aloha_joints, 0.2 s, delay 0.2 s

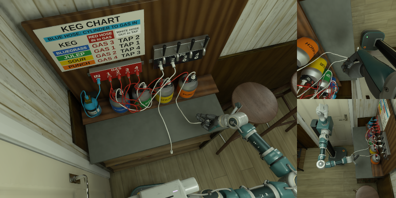R joints 35 86 -48 111 -71 52 -36, 483 -276 1015, 57 77 -29, -27 -16 -95, 0, tips 15 44 124, 24 49 125, 6 49 125, -10 43 56, -22 41 51. Torso joints 758. Base. Camera 129 40 2057, 42 -5 -91, -11 -99 0
[0.618, 1.507, -0.839, 1.933, -1.240, 0.906, -0.636, 0.00, 0.015, 0.044, 0.124, 0.024, 0.049, 0.125, 0.006, 0.049, 0.125, -0.010, 0.043, 0.056, -0.022, 0.041, 0.051, 0.758, 0.000, 0.000, 0.000]

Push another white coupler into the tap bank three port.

[0.514, 1.563, -0.921, 2.000, -1.285, 0.782, -0.476, 0.00, 0.017, 0.060, 0.117, 0.021, 0.040, 0.121, 0.005, 0.041, 0.120, -0.010, 0.043, 0.056, -0.021, 0.041, 0.052, 0.758, 0.000, 0.000, 0.000]
